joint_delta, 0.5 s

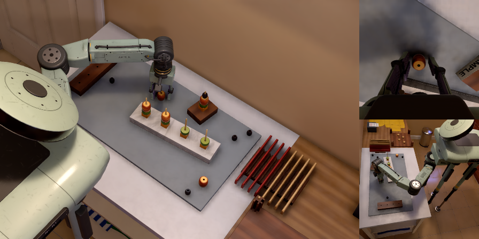R joints -58 99 87 106 -100 -91 -75, 709 32 37, 0 0 -100, 44 -90 0, 45. Torso joints 592. Base. Camera -278 -679 1649, 48 30 -82, 60 -80 6

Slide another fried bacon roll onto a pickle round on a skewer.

R500500500500501501500481 B500500500
